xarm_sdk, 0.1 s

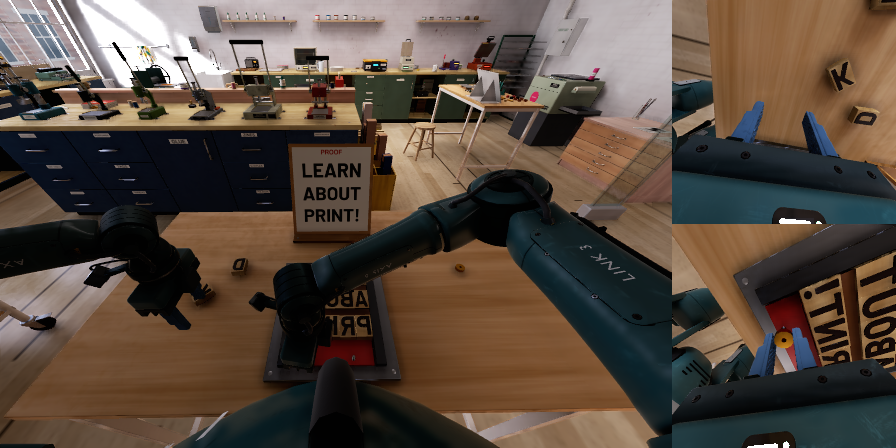R 289 51 57, 0 0 -100, 99 -14 0, 24. L 351 294 108, 0 0 -100, 100 2 0, 55. Base. Head 0 40. Camera 114 0 532, 77 0 -64, 0 -100 0
right.set_servo_cartesian([288.9, 51.5, 56.8, 180.0, 0.0, 81.9])
right.set_gripper_position(189)
left.set_servo_cartesian([351.2, 293.8, 108.4, -179.8, 0.0, 90.9])
left.set_gripper_position(426)
base.move(0.0, 0.0, 0.0)
head.move(0.0, 40.1)

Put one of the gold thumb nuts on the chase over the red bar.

right.set_servo_cartesian([287.9, 51.5, 52.3, 180.1, 0.0, 81.8])
right.set_gripper_position(142)
base.move(0.1, 0.0, 0.0)
